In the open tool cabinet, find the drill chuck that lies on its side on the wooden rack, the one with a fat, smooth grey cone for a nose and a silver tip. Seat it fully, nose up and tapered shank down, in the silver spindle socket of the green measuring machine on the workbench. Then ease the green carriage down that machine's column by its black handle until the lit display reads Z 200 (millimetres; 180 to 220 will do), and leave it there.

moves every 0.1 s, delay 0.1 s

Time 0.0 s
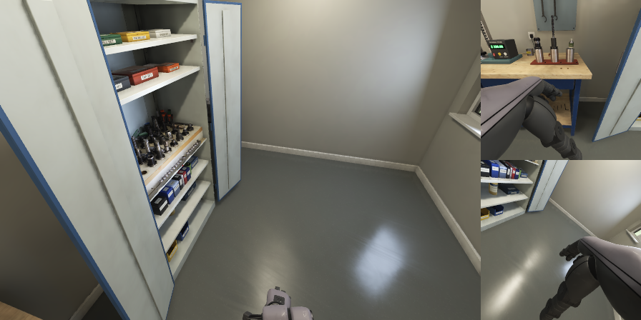C533 R527718339500600500527500596096t515488623i526605624m505606625r484606622l460602603e536643239 L427717262491582557600508505096t515512623i526395624m505394625r484394622l460398603e431649164 E516533

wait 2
Rr501490501l500498501
Rr504458494l505476507
Rr505437467l511447495
Rr503451447l512441467
Rr501480455l507464454
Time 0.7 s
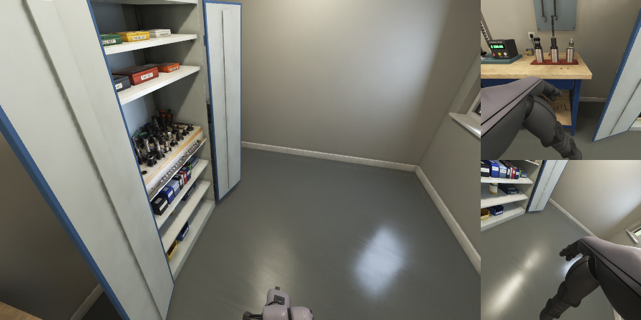C533 R527718339500600500527500596096t515488623i526605624m505606625r489548601l469558605e536643239 L427717262491582557600508505096t515512623i526395624m505394625r484394622l460398603e431649164 E516533

Rr500498478l501491467
Rr500500493l499502486
Rr500500498l500501494
R508501501501502498500t500504501i500497501m500496500
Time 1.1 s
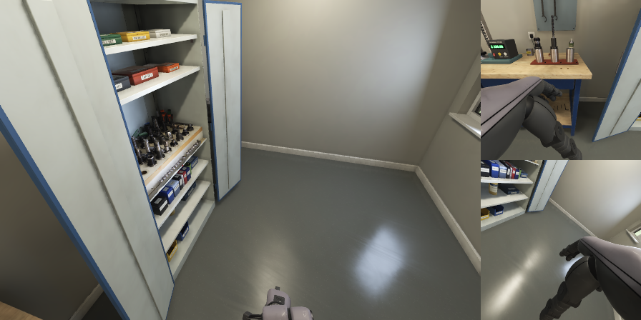C533 R527718339500600500527500596096t515488623i526605624m505606625r489540567l473538563e536643239 L427717262491582557600508505096t515512623i526395624m505394625r484394622l460398603e431649164 E516533

R521501502504506495500t500507501i499493501m500493500
R537501502507511492500t500509501i499490501m500490500
R550501501510514489500t500510500i499490500m500490500
R558497502513515487500t500505500i499491500m500490500
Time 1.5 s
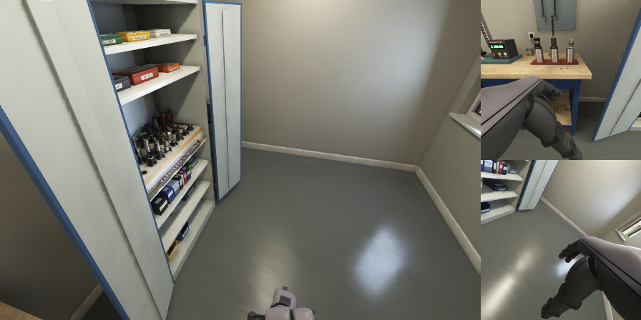C533 R538718341509599507537490592085t515496624i525596626m505597625r489540566l473538560e538646236 L427717262491582557600508505096t515512623i526395624m505394625r484394622l460398603e431649164 E516533

R561492502516515487500t500505500i500497500m500495500
R557487500517512487500i500501500m500499500
R557483499518510487500t500515500i500496500m500495500r500500498l500500499
R556478498519509487500t500502500i500500499m500498500r500500499l500500499
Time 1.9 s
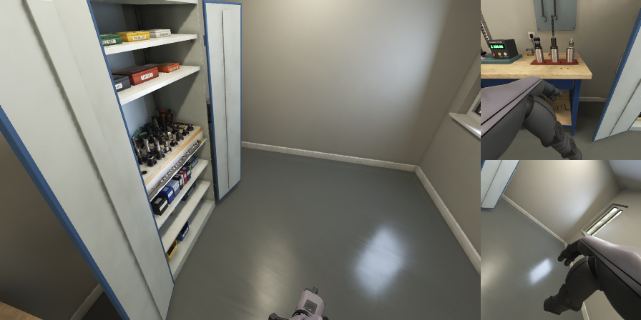C533 R565714342530592526550462578073t515503624i525591626m505591625r489540566l473538560e542650231 L427717262491582557600508505096t515512623i526395624m505394625r484394622l460398603e431649164 E516533

R554472497520507487500t500503500i500499500m500498500
R548468496520503487500t500495500i500500499m500501500r500500501l500500501
R546464494520501486500i500499500
R543458492520498486500
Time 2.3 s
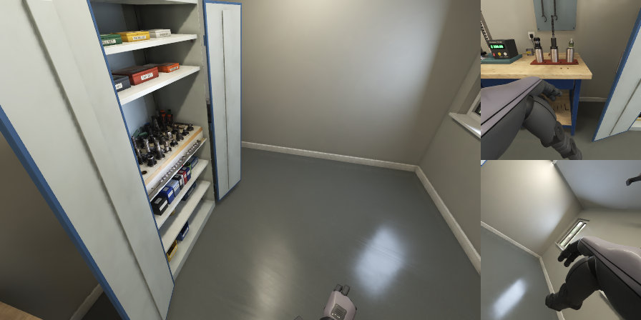C533 R588701342548573548545432558067t515506625i524589625m505588625r489540566l473537559e545654225 L427717262491582557600508505096t515512623i526395624m505394625r484394622l460398603e431649164 E516533

R538453491520495486500t500499500
R531450489519491487500
R524448488517488487500
R517448485513486487500
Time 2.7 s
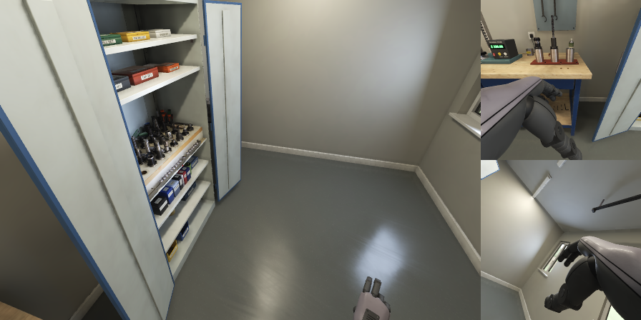C533 R604679338553546571525411539069t515505625i524589625m505589625r489540566l473538560e550658217 L427717262491582557600508505096t515512623i526395624m505394625r484394622l460398603e431649164 E516533

R509451485510485488500
R502454483506484489500
R496459483502485491500
R493464482498487492500
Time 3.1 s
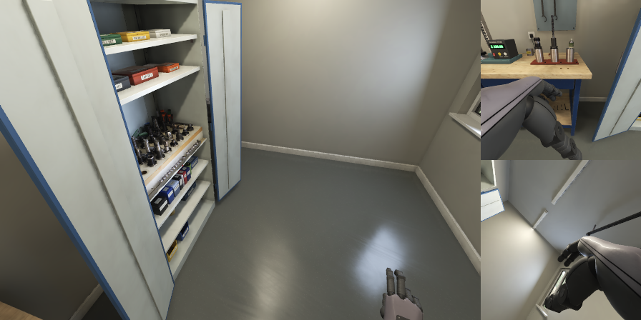C533 R606658332541529586502405531069t515505625i524589625m505589625r489540566l473538560e554661208 L427717262491582557600508505096t515512623i526395624m505394625r484394622l460398603e431649164 E516533

R490467482496489492500
R493479479491494496500
R500495475485502501500
R508507470483509506500
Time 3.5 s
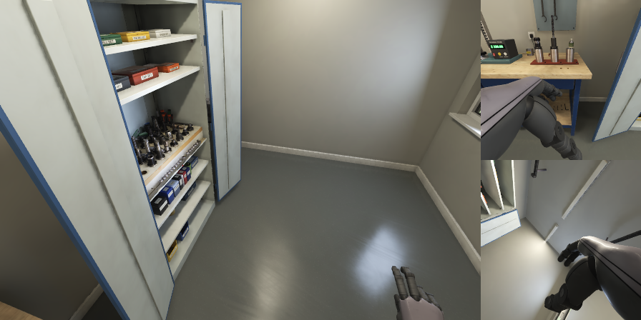C533 R603647323533537587490410542069t515505625i524589625m505589625r489540566l473538560e558663198 L427717262491582557600508505096t515512623i526395624m505394625r484394622l460398603e431649164 E516533

R515514467484514510500
R518515464486517514500
R521508461491521517500
R523501457495524520500
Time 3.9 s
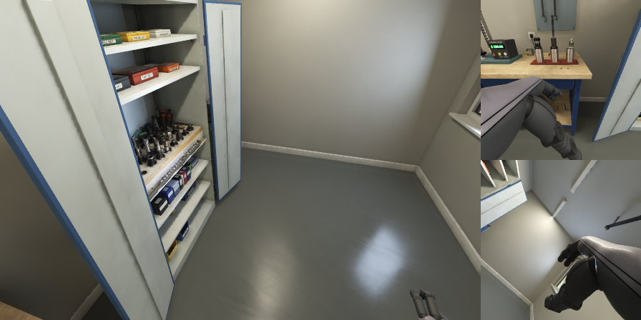C533 R610653307542561567517422560069t515505625i524589625m505589625r489540566l473538560e559664187 L427717262491582557600508505096t515512623i526395624m505394625r484394622l460398603e431649164 E516533

R523496454500527519500
R521491452505528517500
R518487451509528514500
R517484450511529512500
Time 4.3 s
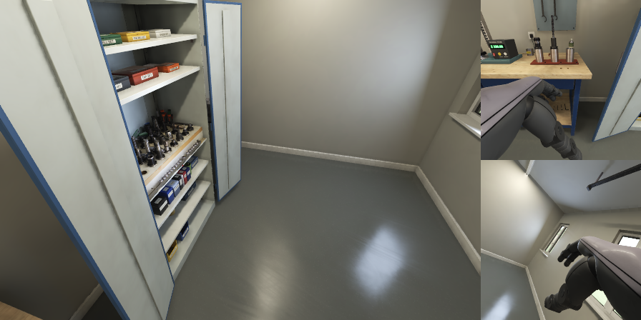C533 R620651286546572552559431543069t515505625i524589625m505589625r489540566l473538560e561663177 L427717262491582557600508505096t515512623i526395624m505394625r484394622l460398603e431649164 E516533

R515481449513529509500
R512479449516529507500
R508478448518528505500
R505479452518525503500
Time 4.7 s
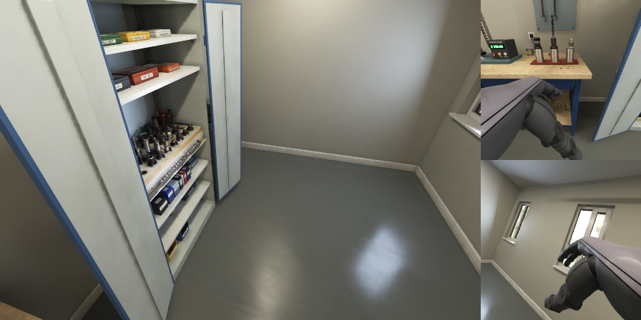C533 R626642263557568545577436498069t515505625i524589625m505589625r489540566l473538560e562662170 L427717262491582557600508505096t515512623i526395624m505394625r484394622l460398603e431649164 E516533

R503482462515520501500
R501487474511514500500
R500495488505507500500
hold
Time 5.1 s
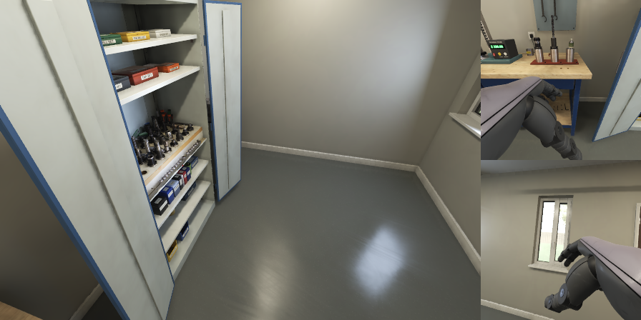C533 R628635248568560543574442466069t515505625i524589625m505589625r489540566l473538560e563662167 L427717262491582557600508505096t515512623i526395624m505394625r484394622l460398603e431649164 E516533

hold
hold
R500500500
hold
R500502500 L500502500
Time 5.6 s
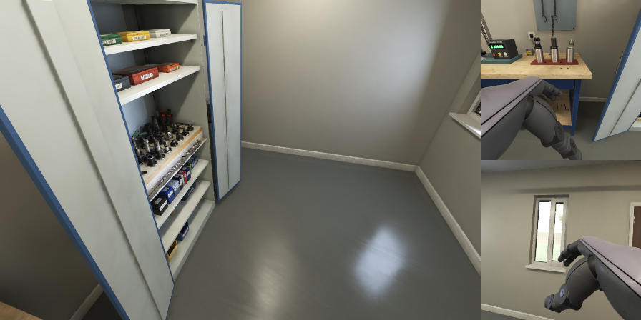C533 R628635248568560542573442465069t515505625i524589625m505589625r489540566l473538560e563662167 L427717262491582557600508505096t515512623i526395624m505394625r484394622l460398603e431649164 E516533

R500508500e500508501 L500508500e500508500
R500516500e500517502 L500515500e500517500
R500521500e500522501 L500521500e500521500
R500525500e499521498 L500526500e500522501
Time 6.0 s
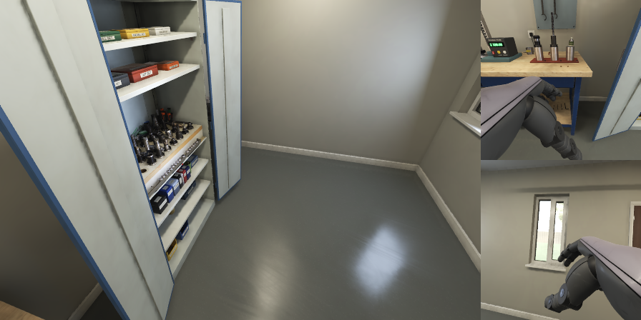C533 R628636248568560542573442466069t515505625i524589625m505589625r489540566l473538560e563661167 L427717262491582557600508505096t515512623i526395624m505394625r484394622l460398603e431648164 E516533

R500525500e499521498 L500525500e500522502
R500524500e499521500 L500523500e500522501
R500520500e500521501 L500520500e500521500
R500520500e500521501 L500521500e500521500
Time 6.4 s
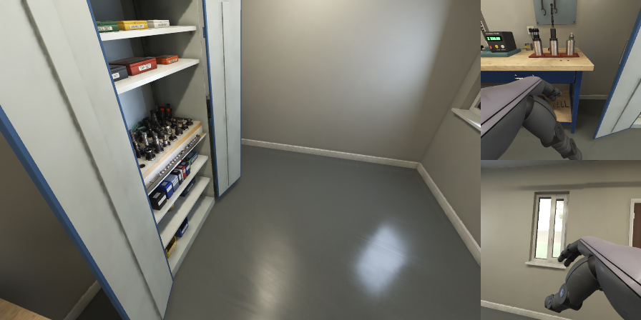C533 R628637248568560542573442466069t515505625i524589625m505589625r489540566l473538560e562662166 L427719262491582557600508505096t515512623i526395624m505394625r484394622l460398603e431650164 E516533

R500520500e500521501 L500521500e500521500
R500522500e500521500 L500521500e500521500
R500520500e500521501 L500520500e500521500
R500519500e501521502 L500519500e500520499
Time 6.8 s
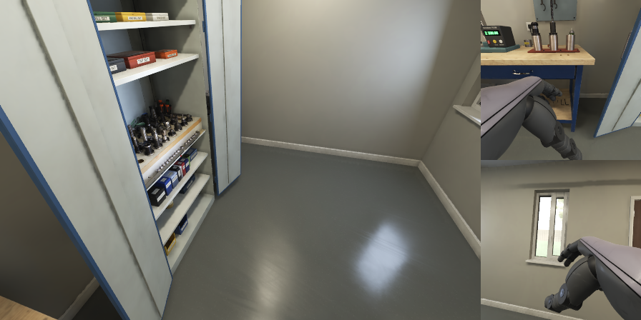C533 R628637248568560542573442466069t515505625i524589625m505589625r489540566l473538560e562662166 L427719262491582557600508505096t515512623i526395624m505394625r484394622l460398603e431650164 E516533

R500514500e502521504 L500514500e500519498
R501509500e502514504 L500508500e500512498
R501503500
R500500500
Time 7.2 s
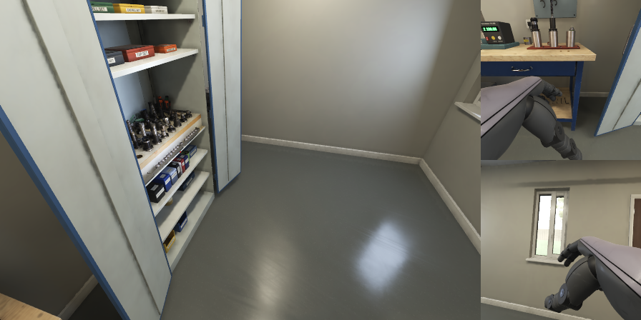C533 R628635248568560542573442466069t515505625i524589625m505589625r489540566l473538560e563662168 L427717262491582557600508505096t515512623i526395624m505394625r484394622l460398603e431649164 E516533

L500501500
hold
hold
E491503
E467512
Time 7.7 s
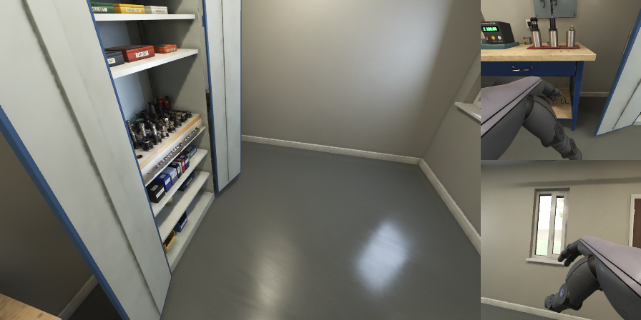C533 R628635249568560542574442466069t515505625i524589625m505589625r489540566l473538560e563662167 L427717261491582557600508506096t515512623i526395624m505394625r484394622l460398603e431649164 E516533

E435524
E408535
E398539
E410534
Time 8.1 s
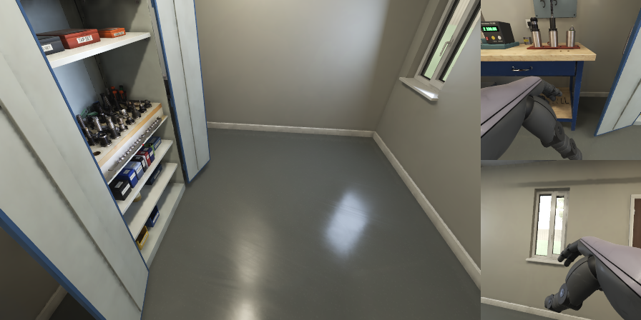C538 R620633277557560556579442483069t515505625i524589625m505589625r489540566l473538560e575660183 L421715245478582553596508527096t515512623i526395624m505394625r484394622l460398603e446647150 E503538

E440522
hold
hold
hold
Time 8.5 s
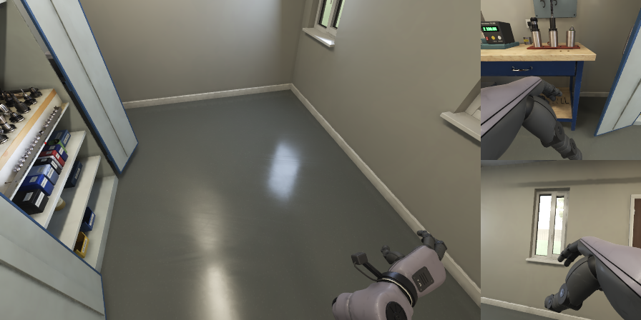C545 R599631313536560571581442508069t515505625i524589625m505589625r489540566l473538560e585657210 L419713220463582544583508556096t515512623i526395624m505394625r484394622l460398603e473645139 E485545

hold
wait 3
B501499501
B504497504
B507494508
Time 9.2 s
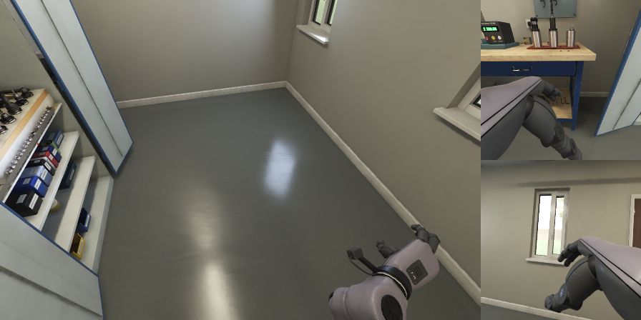C545 R598631313536560571581442509069t515505625i524589625m505589625r489540566l473538560e585657210 L419712220463582543582508556096t515512623i526395624m505394625r484394622l460398603e474645138 E484545

B511492511
B514490514
B517487517
B520485521
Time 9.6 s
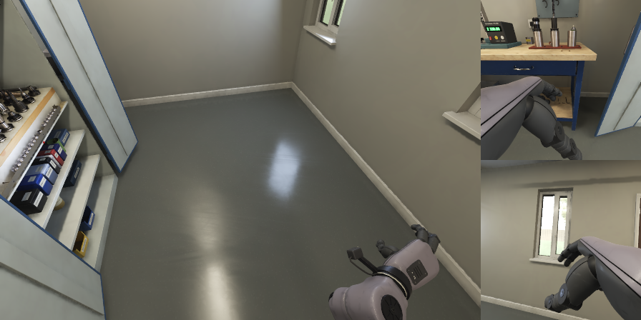C545 R598631313536560571581442509069t515505625i524589625m505589625r489540566l473538560e585657212 L419712220463582544582508556096t515512623i526395624m505394625r484394622l460398603e475645139 E484545

B523483524
B525481527
B528479529
B531477532
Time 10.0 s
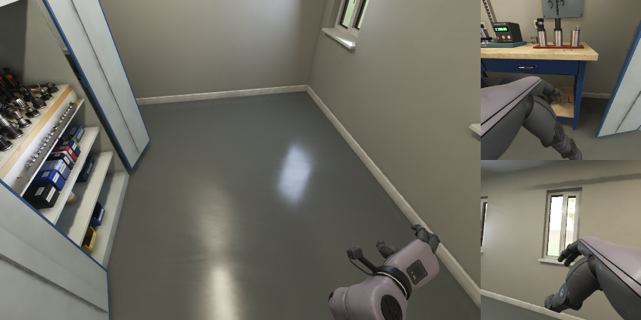C545 R598631313536560571581442509069t515505625i524589625m505589625r489540566l473538560e585657210 L419712220463582544582508556096t515512623i526395624m505394625r484394622l460398603e474645138 E484545

B534475535
B536473537
B539472540
B542470543
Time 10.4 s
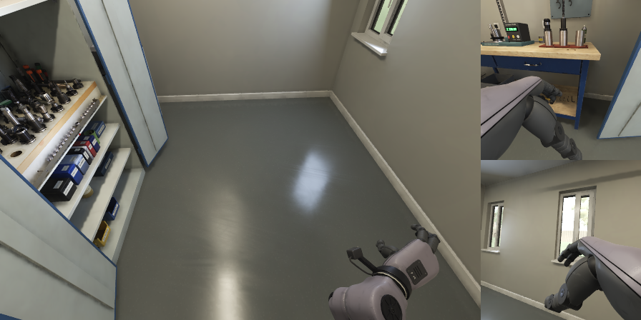C545 R598631313536560571581441509069t515505625i524589625m505589625r489540566l473538560e585657210 L419712220463582544582507556096t515512623i526395624m505394625r484394622l460398603e474645138 E484545

B544468545
B547466548
B548466549
B550465551
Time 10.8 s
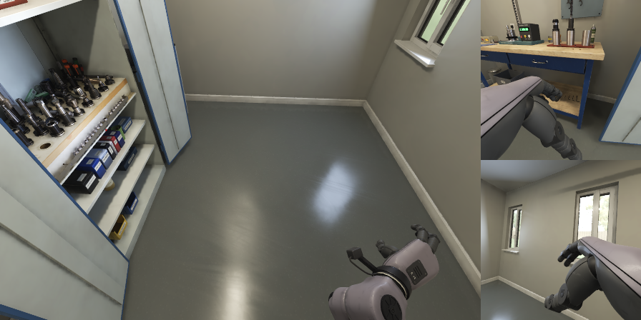C545 R598631313536560571581441509069t515505625i524589625m505589625r489540566l473538560e585657215 L420713220463582544582507556096t515512623i526395624m505394625r484394622l460398603e476645141 E484545

B551464552
R500501499500500500500 B555461556
B556460557
B557460558
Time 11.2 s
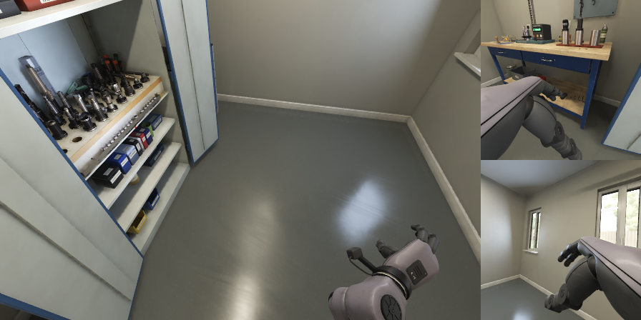C545 R598631313536560571581441509069t515505625i524589625m505589625r489540566l473538560e585657210 L419713220463582544582507556096t515512623i526395624m505394625r484394622l460398603e474644138 E484545

R499500500 B557460558
B558459559
B560458561
B562458562
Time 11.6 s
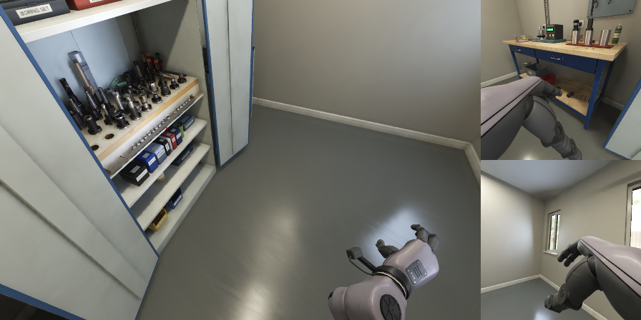C545 R598631313537560571580441508069t515505625i524589625m505589625r489540566l473538560e585657216 L419713220463582544582507556096t515512623i526395624m505394625r484394622l460398603e476645141 E484545

B563457563
B561457562
B562457564
B561457563
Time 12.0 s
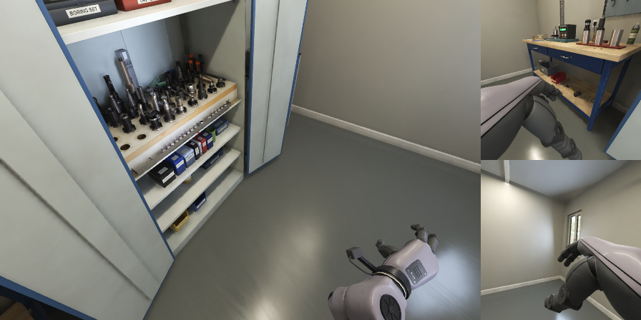C545 R598631313537560571580441508069t515505625i524589625m505589625r489540566l473538560e585657216 L420713220463582544582507556096t515512623i526395624m505394625r484394622l460398603e476645141 E484545

B562457563
B561457562
B562457562
B561458561
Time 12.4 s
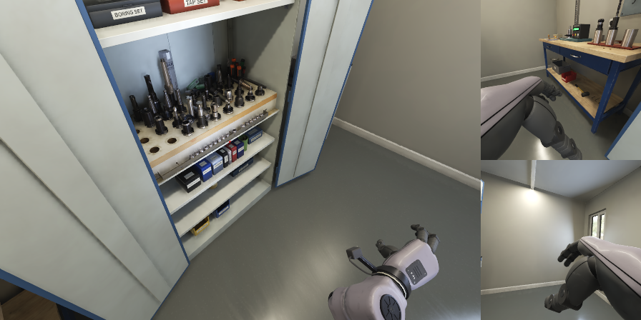C545 R598631313537560571580441508069t515505625i524589625m505589625r489540566l473538560e585657216 L419713220463582544582507556096t515512623i526395624m505394625r484394622l460398603e476645141 E484545

B560458561
B558459560
B558460559
B556461556
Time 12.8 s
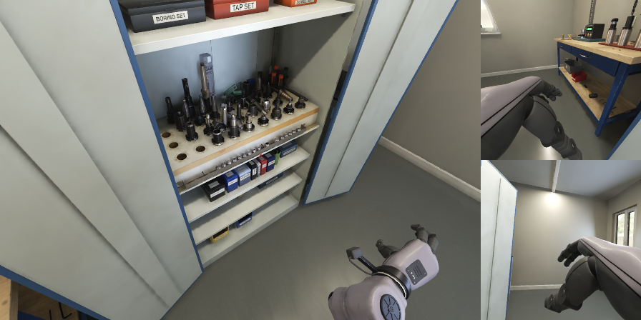C545 R598631313537560571580441508069t515505625i524589625m505589625r489540566l473538560e585657215 L420713220463582544582507556096t515512623i526395624m505394625r484394622l460398603e476645141 E484545

B555461556
B551463553
B550465551
B548466549
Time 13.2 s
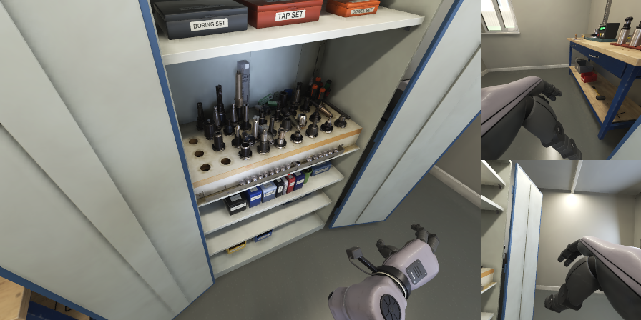C545 R598631313537560571580441508069t515505625i524589625m505589625r489540566l473538560e584657210 L420713220463582544582507556096t515512623i526395624m505394625r484394622l460398603e474645138 E484545

B547466548
B545468546
B542470543
B539471540
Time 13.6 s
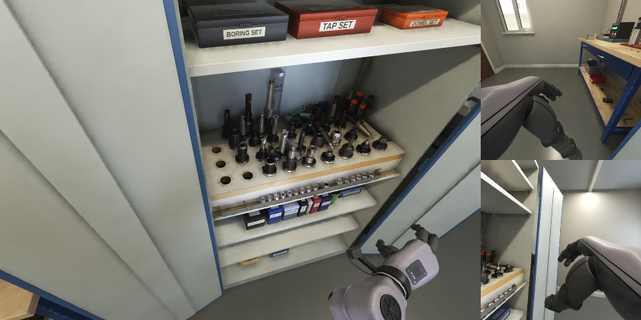C545 R598631313537560571580441508069t515505625i524589625m505589625r489540566l473538560e585657214 L420713220463582544582507556096t515512623i526395624m505394625r484394622l460398603e475645140 E484545

B537473538
B534475535
B532477533
B529478530
